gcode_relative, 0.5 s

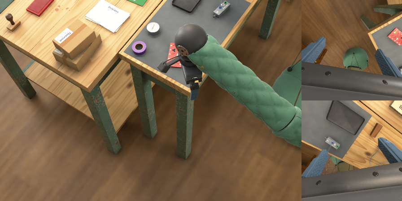R 669 -313 268, 0 0 -100, 0 -100 0, 110. L 844 282 275, 0 0 -100, 0 -100 0, 110. Camera 1009 906 1361, -3 -47 -88, -98 18 -7

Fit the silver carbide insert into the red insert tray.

T1 G91 G1 X0.1 Y0.1 Z-0.6
T2 G91 G1 X-2.4 Y-27.9 Z-11.4 A0.0 B0.2 C-4.0 S86.0
